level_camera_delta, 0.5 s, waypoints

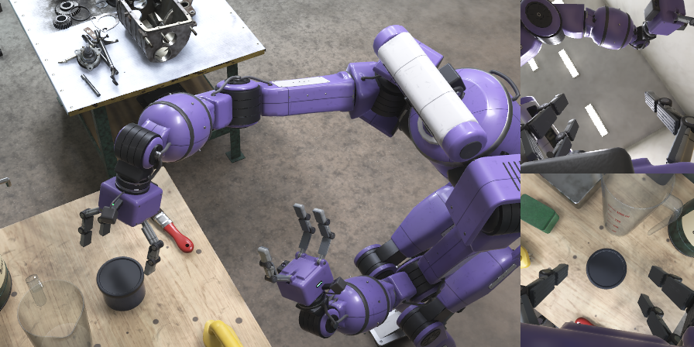R -274 1217 839, -22 92 -31, -82 0 57, 128. L 46 1203 895, -30 -90 31, -66 -4 -75, 128. Camera 1335, 0 76 65, 100 0 0

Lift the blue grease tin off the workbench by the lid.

R493556488499500501483 L500500500500500500500
